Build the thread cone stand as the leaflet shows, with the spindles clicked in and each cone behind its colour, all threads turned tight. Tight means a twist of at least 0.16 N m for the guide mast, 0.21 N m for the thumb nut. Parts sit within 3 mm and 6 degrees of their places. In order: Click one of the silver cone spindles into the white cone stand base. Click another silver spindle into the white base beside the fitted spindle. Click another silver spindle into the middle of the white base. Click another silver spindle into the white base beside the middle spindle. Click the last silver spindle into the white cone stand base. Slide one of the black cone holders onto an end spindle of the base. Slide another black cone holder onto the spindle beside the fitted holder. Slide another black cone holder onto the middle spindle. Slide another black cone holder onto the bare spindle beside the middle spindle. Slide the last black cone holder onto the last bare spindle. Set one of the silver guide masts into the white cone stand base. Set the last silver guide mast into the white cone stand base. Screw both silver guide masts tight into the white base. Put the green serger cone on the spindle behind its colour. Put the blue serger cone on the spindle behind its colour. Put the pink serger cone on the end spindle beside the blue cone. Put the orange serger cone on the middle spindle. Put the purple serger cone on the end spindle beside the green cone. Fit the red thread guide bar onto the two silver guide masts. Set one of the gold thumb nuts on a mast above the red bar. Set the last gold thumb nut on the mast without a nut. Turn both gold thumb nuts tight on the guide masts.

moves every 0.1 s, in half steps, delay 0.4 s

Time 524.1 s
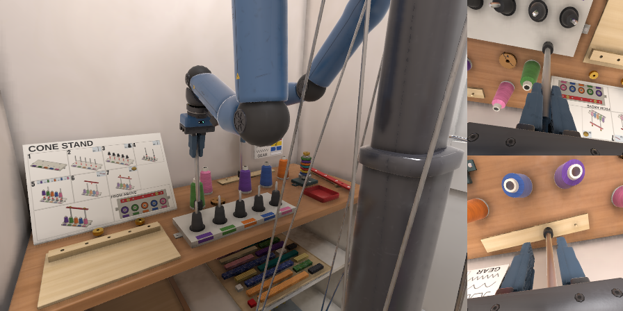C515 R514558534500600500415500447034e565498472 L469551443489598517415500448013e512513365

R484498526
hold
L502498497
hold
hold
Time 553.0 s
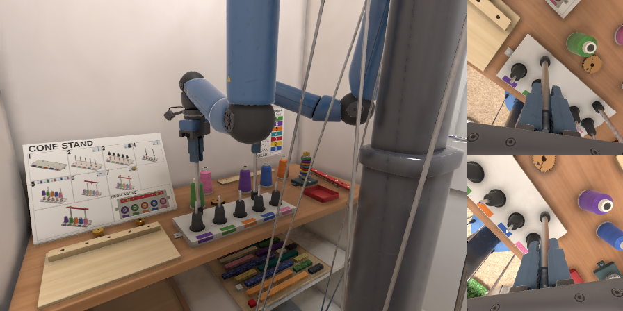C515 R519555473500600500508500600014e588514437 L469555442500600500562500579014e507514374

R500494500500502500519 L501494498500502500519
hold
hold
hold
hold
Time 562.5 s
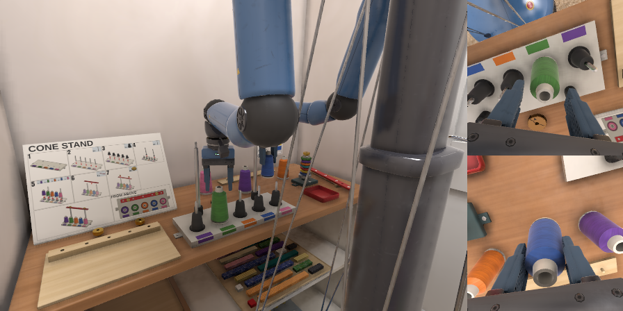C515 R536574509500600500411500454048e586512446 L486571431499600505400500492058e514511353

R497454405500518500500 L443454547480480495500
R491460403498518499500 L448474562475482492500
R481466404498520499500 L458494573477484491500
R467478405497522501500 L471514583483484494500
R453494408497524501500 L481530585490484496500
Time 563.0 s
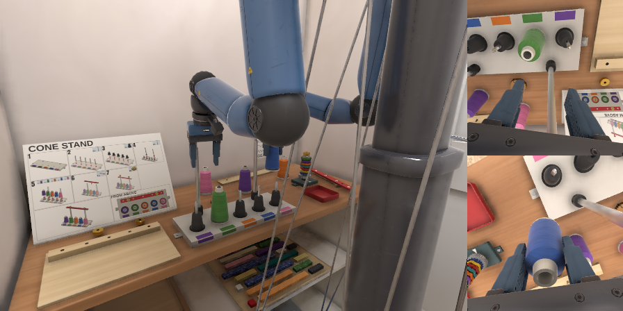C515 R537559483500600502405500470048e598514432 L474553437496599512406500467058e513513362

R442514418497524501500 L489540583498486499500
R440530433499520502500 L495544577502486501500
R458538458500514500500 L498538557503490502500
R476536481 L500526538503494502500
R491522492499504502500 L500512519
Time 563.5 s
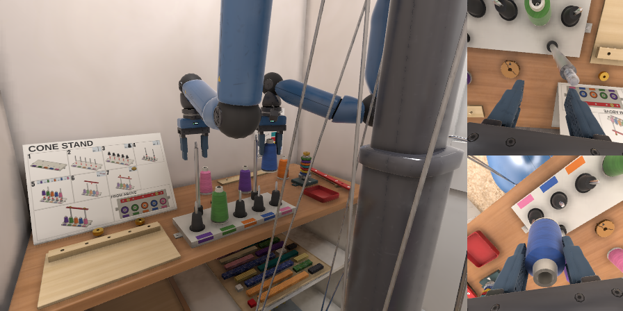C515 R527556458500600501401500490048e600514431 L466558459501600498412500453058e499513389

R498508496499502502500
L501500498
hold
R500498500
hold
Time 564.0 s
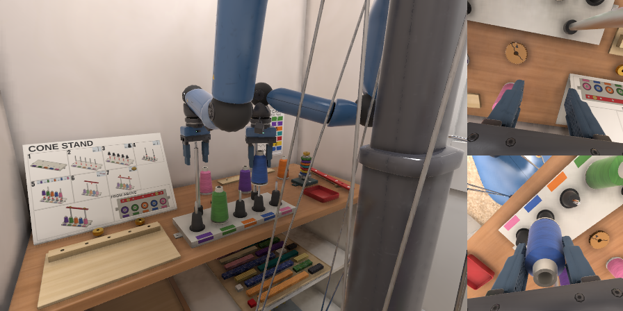C515 R521563452500600500400500497048e597514432 L465564468500600499415499448058e497512395

hold
L500500500
L500500500
hold
hold
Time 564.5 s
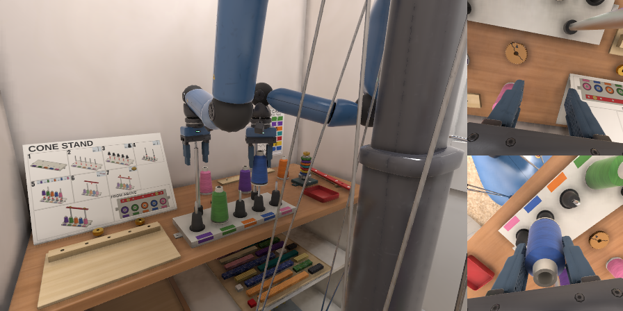C515 R521563452500600500400500497048e597514432 L465564468500600500414500448058e497512395

R500512500500500500490
R498528499
R500544500
R500558500
R501568498
R501568498
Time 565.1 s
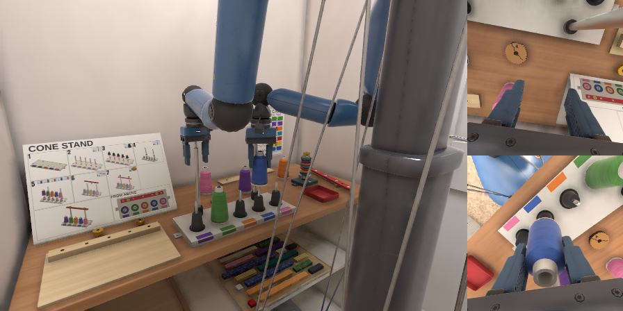C515 R521565452500600500400500497048e597514432 L465564468500600500414500448058e497512395

R500558500
R500544500500500500510
R500524500
hold
hold
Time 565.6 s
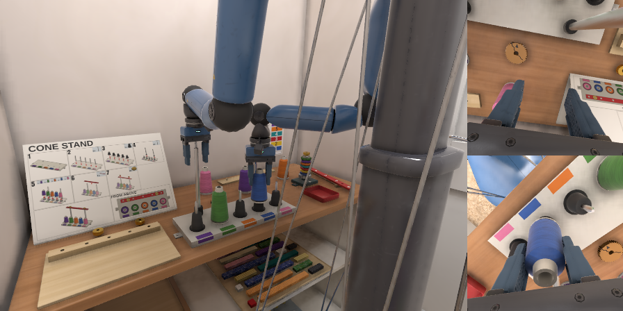C515 R521582452500600500400500497048e597514432 L465564468500600500414500448058e497512395

hold
hold
R500494500 L501500503500500500510
R500476500 L503498523503500499500
R500454500 L507498546504500500500
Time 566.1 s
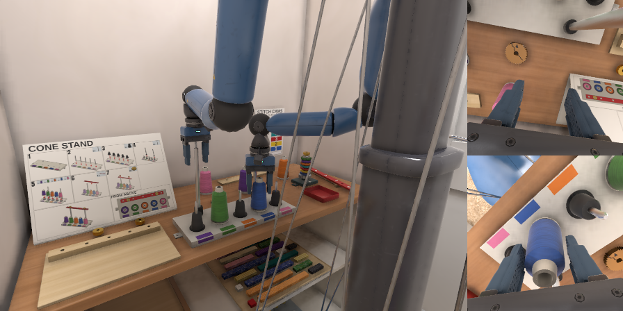C515 R521586452500600500400500497058e597514432 L465564468500600500414500448058e497512395

R500442500 L509498569507500504500
R503436502500498500510 L510500583509500505500
R517430515503488499500 L510504591510500506500
R531426530504476500500 L509512590514498508500
R545432549506466501500 L508526580517498510500
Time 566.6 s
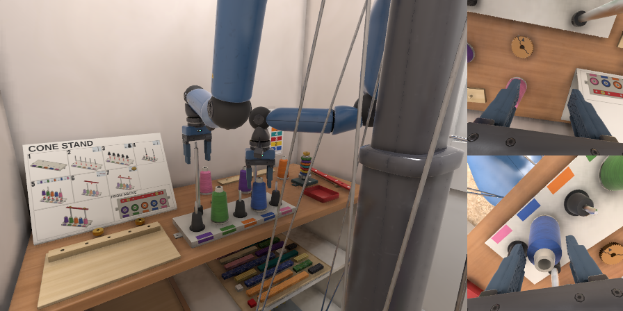C515 R520578452500600500400500497058e598514432 L467564477499600503414500448068e496510401

R556444562509462501500 L506538567517500510500
R557462575507466500500 L503540542512500507500
R553476586503472499500 L500532519
R546486594502482501500 L499518506504500500500
R541494598501488498500
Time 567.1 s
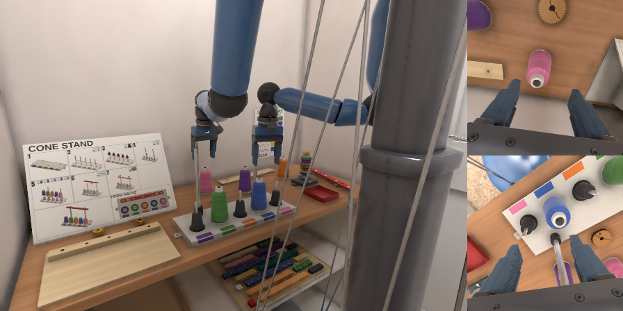C515 R530559462498600505403500474068e604514429 L469570500491598515415500448068e495505414

R540500599499492497500
R537504600499494497500
R536506602499496497500
R534508601498496499500
R534512601498496499500
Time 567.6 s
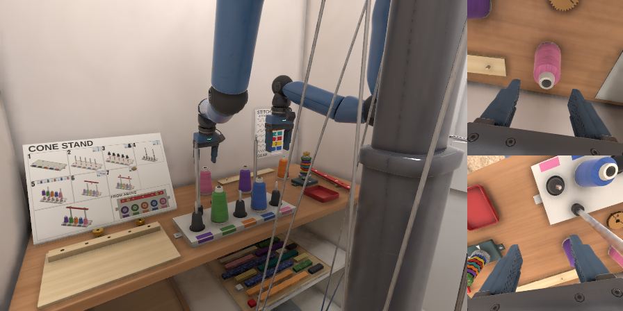C515 R542556487497600504409499458068e600514430 L469574502489598518415500448068e495504415

R533514603499496497500
R532514601499496497500
R530516600499496497500
R528524599498494499500
R525532597498492499500
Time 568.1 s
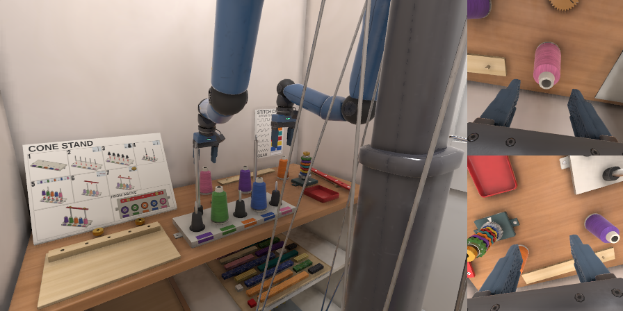C515 R552558514498600502411500455068e591513444 L469574502489598518415500448068e495504415

R521544588499490497500
R519552573501492498500
R512550545
R505540522
R501522505
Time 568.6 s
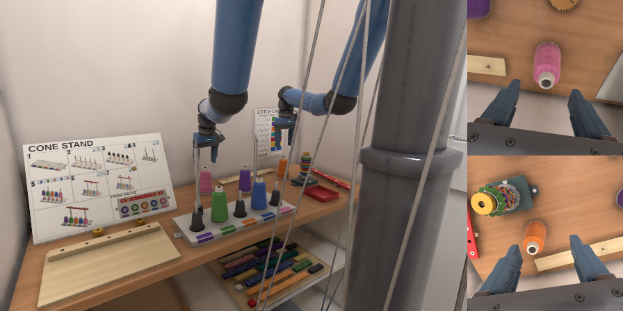C515 R559566540500600499414500449068e586507465 L469574502489598518415500448068e495504415

R500506500
hold
R500500500500498500500
hold
hold
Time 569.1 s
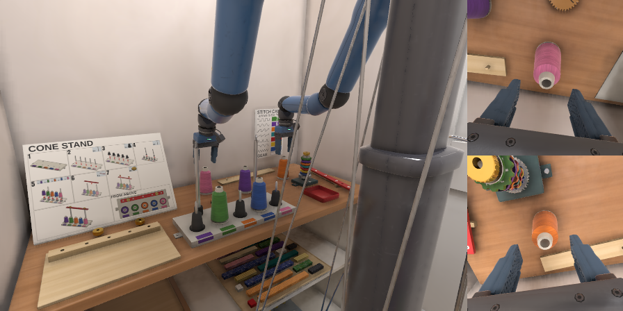C515 R560575546500600500415500448068e585504471 L469574502489598518415500448068e495504415

hold
hold
L501498498
hold
hold
hold
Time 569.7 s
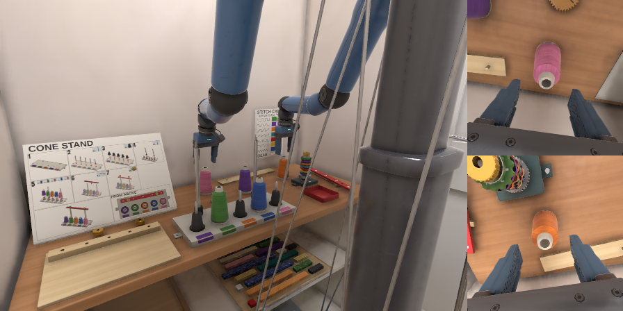C515 R560575546500600500415500447068e585504471 L469574502489598518415500448068e495504415

L500522500
L501544498
L501558498
L500562500
L500554500
L500542500
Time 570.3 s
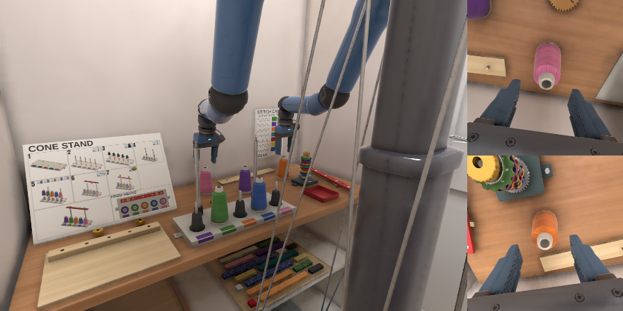C515 R560575546500600500415500447068e585504471 L469578502489598518415500448068e495504416

L500524500
hold
hold
L501498498500500500494
hold
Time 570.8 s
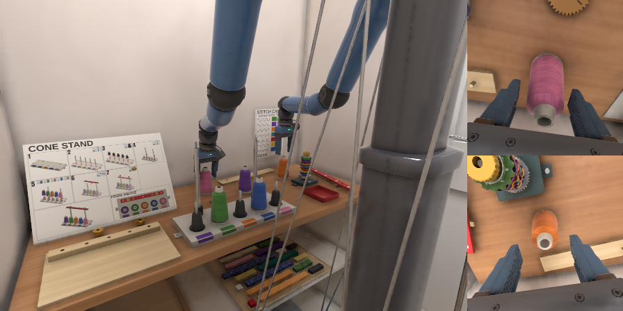C515 R560575546500600500415500447068e585504471 L469592502489598518415500448068e494501422

hold
hold
L500500500500500500494
hold
L498498499500500500494
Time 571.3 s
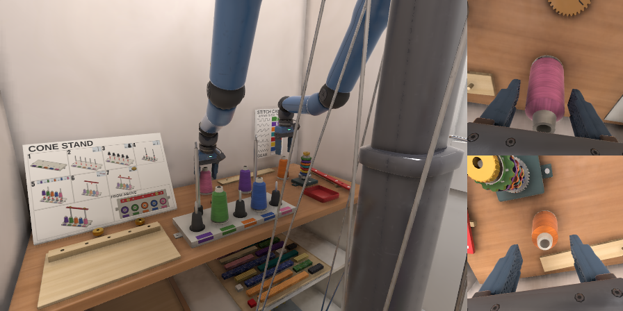C515 R560575546500600500415500447068e585504471 L469592502489598518415500448068e494501421

hold
L500500500500500500494
hold
L500500500500500500494
hold
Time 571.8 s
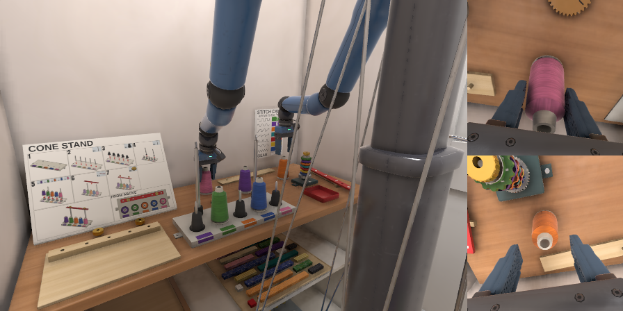C515 R560575546500600500415500447068e585504471 L469592502489598518415500448052e494501421

L501496498
L503474495
L509448489500504500500
L520432470500510500500
L536426449498514499500
L547430435497520501500
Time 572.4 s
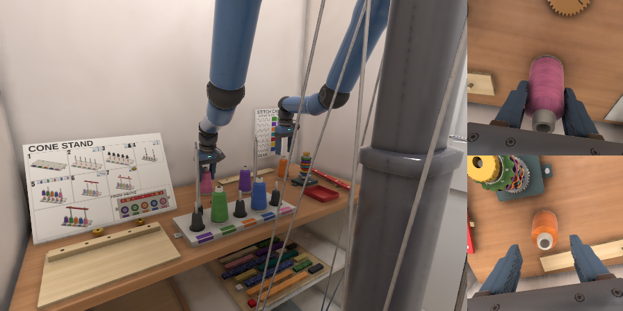C515 R560575546500600500415500447068e585504471 L469591502489598518415500447048e494502419

L553438429497524501500
L559446426497524498500
L564450429495526497500
L570454432492526498500
L576458434489528498500
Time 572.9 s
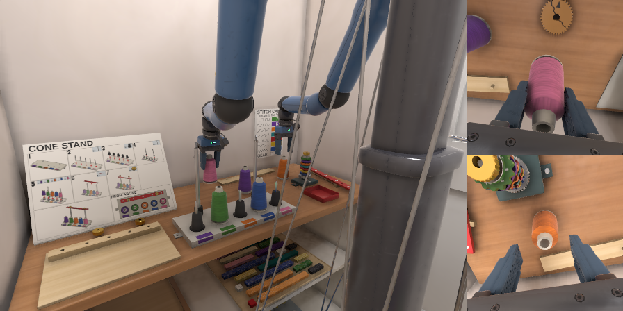C515 R560575546500600500415500447068e585504471 L477573490491598518409500459048e501511399

L580462439491528499500
L586464444492528498500
L595470452494530499500
L599478464498530499500
L603488481504528498500
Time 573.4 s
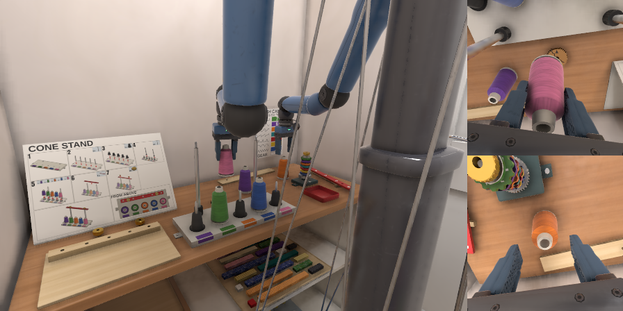C515 R560575546500600500415500447068e585504471 L496560471497599514402499482048e505514383

L605500494508528498500
L598516504511526497500
L585532507511522497500
L555538506508514498500
L527536505504506498500
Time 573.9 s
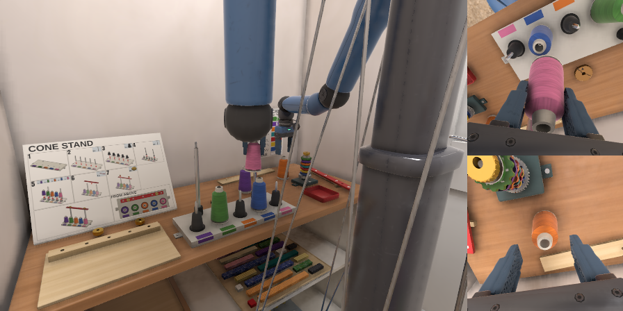C515 R560575546500600500415500447068e585504471 L522554462501599514400500509048e507514377

L511522502
hold
hold
L500500500
L500502500
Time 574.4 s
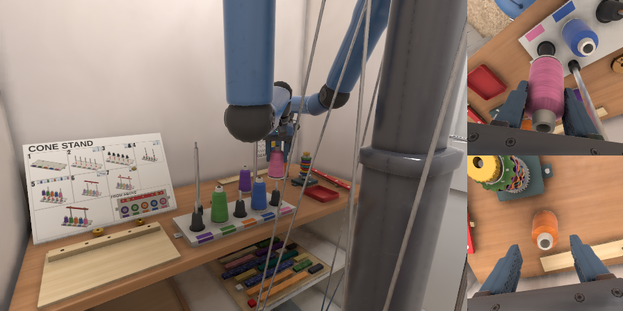C515 R561575546500600500415500447068e585504471 L537562463504598520403500522048e507514377

L500512500
R500504500 L500526500
R500520500 L500544500
R500540500 L500558500
R500554500 L501568498
R500560500 L501570498
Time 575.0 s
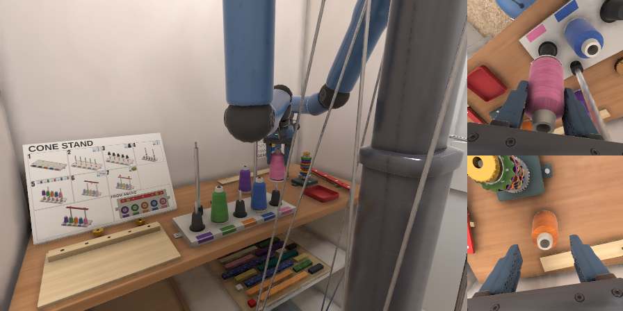C515 R561575546500600500415500447068e585504471 L538565463504598520403500522048e507514377

R500552500 L500560500
R501542498500500500494 L500544500503500499510
R500522500 L500522500
L499506497500500500500
R500498500
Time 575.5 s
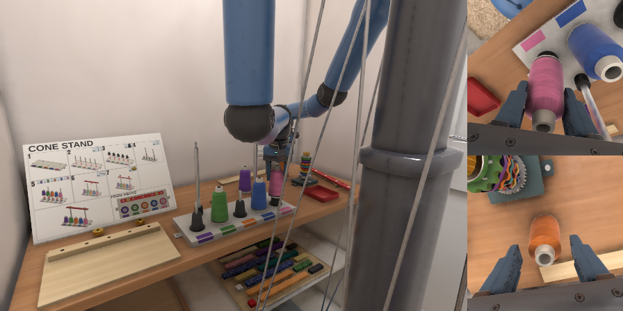C515 R561588546500600500415500447068e584502475 L538582463504598520403500522048e507514378

L500500500
R500500500500500500494
hold
R500498500500500500494
hold
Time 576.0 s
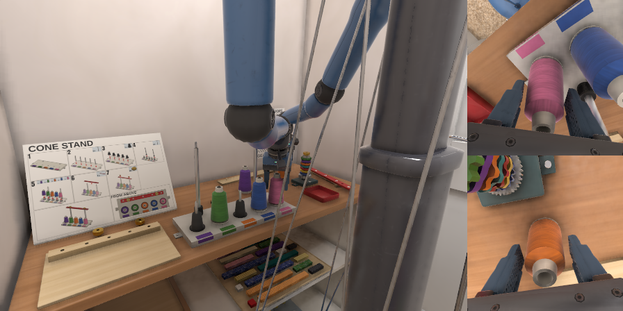C515 R561592546500600500415500447062e583501477 L538586463505598520403500522058e507514378

R501500498500500500494
hold
R500500500500500500494
R500500500
hold
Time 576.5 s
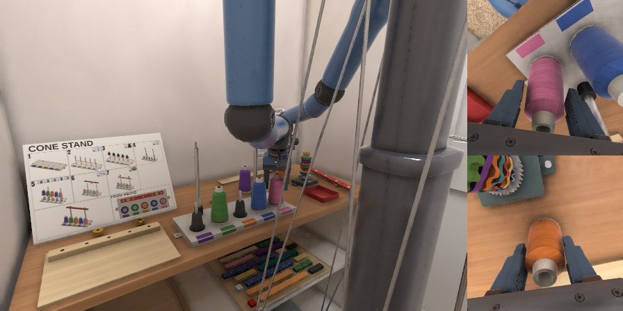C515 R561592546500600500415500447046e583501477 L538586463505598520403500522058e507514378

R500496500 L500496500
R499474495500502500500 L500474500
R495448485 L500450500
R487434459500504500500 L501442498
R480430434500508500500 L501444494503502499500
R474438416500510500500 L502460478516510496500
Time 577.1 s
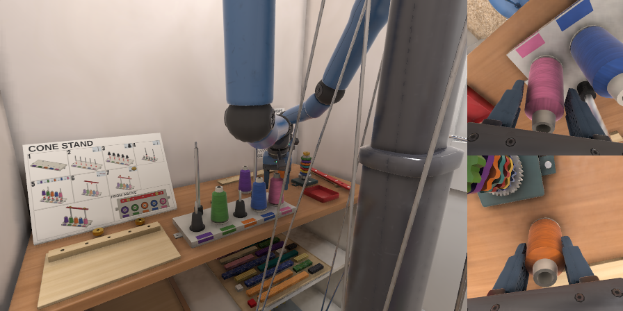C515 R560590546500600500415500447046e584502475 L538584463505598520403500522058e507514377

R471450410500510500500 L502476459531518491500
R471460410500510500500 L501488437544526485500
R473464411500510500500 L500494423552530480500
R471464410499510502500 L483500412542526481500
R469466406499510502500 L459506409523518489500
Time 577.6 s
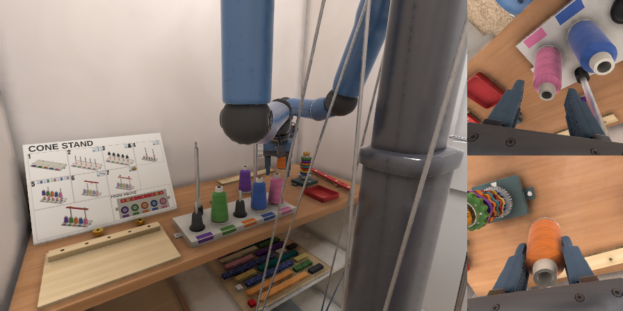C515 R555573529500600501412500453046e587510455 L538572459510594531404500529058e502514366

R470468404498510499500 L436514414503510499500
R471468402498510499500 L422520420486502508500
R471468402499510502500 L414522426474496515500
R471470402499510502500 L406522428465492519500
R466472402500510500500 L399518436462490519500
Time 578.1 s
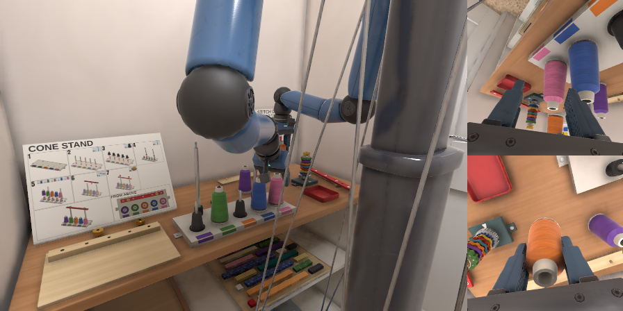C515 R547563503500600501407501462046e593514438 L530572436529580552412500548058e496502331

R461474403500510500500 L393512444461488518500
R452478405499512502500 L388500457463486518500
R446482408499514502500 L384488471466484514500
R436488414498514499500 L383478485469484512500
R427492420497516501500 L384470497476486509500
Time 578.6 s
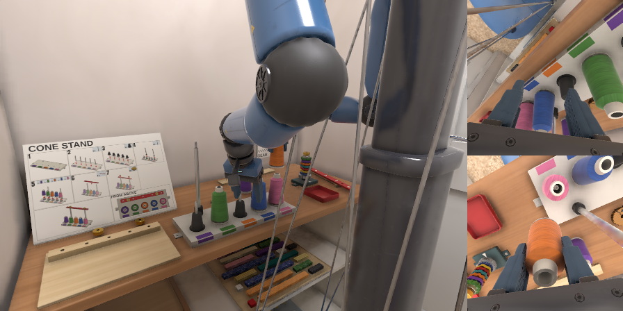C515 R538555477500600502404501471046e601514429 L504577418513595528409500541058e523500329

R418500427497518501500 L392462509481486507500
R412508432497518501500 L398458517484486507500
R415520439497516501500 L418462520488488504500
R425534447497516501500 L442472518493492500500
R447542463497512501500 L469482512497496501500
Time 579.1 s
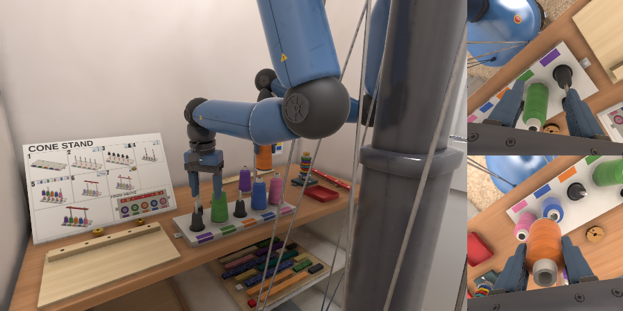C515 R521552454500600502401500485046e595514432 L474570414502600506404500529058e527509352

R474542482
R491528492 L500498500
hold
hold
hold
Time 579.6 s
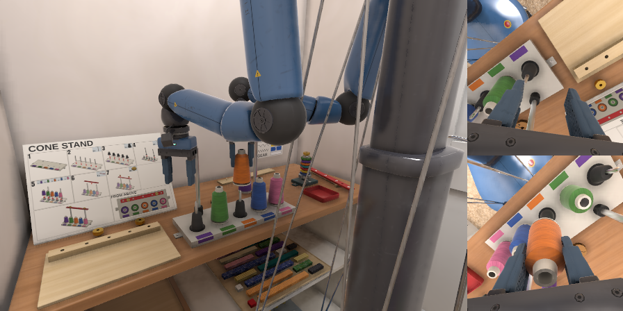C515 R504561442501600500400501497046e583513433 L461564418500600500403500523058e519512363

hold
hold
R500500500
R500500500
hold
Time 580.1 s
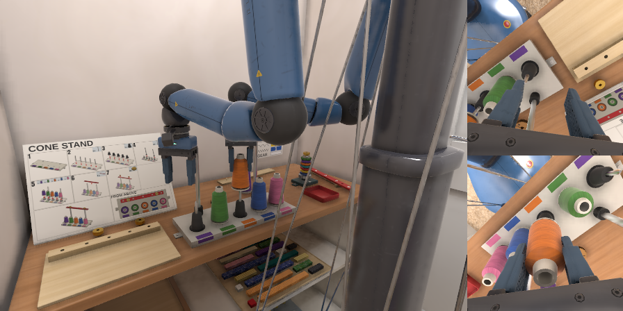C515 R504563442500600500400500496046e583513433 L461564418500600500403500523058e519512363

hold
R499512502500500500490
R497528501
R498546499
R501558498
R503566499
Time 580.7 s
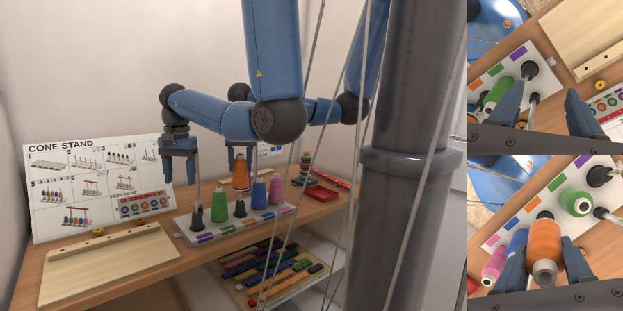C515 R504563442500600500400500496046e583513433 L461564418500600500403500523058e519512363

R500568500
R500558500
R500544500502500501512
R500524500
hold
